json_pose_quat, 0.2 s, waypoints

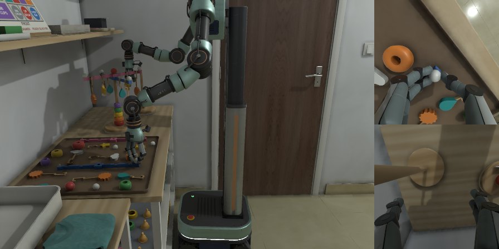R 542 -218 1038, 0 0 -100, 0 100 0, 126, tips 0 -75 146, 12 74 147, -12 74 147. L 336 549 857, -1 0 -100, -77 64 0, 12, tips 0 14 145, 12 -15 146, -12 -15 146. Base. Camera 39 1633 1390, 7 -94 -33, -100 -7 -2
{"right": {"position": [0.542, -0.218, 1.038], "rotation": [0.001, 0.000, -1.000, 0.001], "gripper": 0.126, "thumb": [0.000, -0.075, 0.146], "index": [0.012, 0.074, 0.147], "middle": [-0.012, 0.074, 0.147]}, "left": {"position": [0.336, 0.549, 0.857], "rotation": [0.002, 0.423, -0.906, -0.002], "gripper": 0.012, "thumb": [0.000, 0.014, 0.145], "index": [0.012, -0.015, 0.146], "middle": [-0.012, -0.015, 0.146]}, "base": [0.000, 0.000, 0.000]}

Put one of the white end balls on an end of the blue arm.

{"right": {"rotation": [0.000, 0.000, -1.000, 0.001]}, "left": {"position": [0.335, 0.549, 0.856], "rotation": [0.003, 0.424, -0.906, -0.002], "gripper": 0.000, "thumb": [0.000, 0.007, 0.142], "index": [0.012, -0.009, 0.144], "middle": [-0.012, -0.008, 0.144]}}
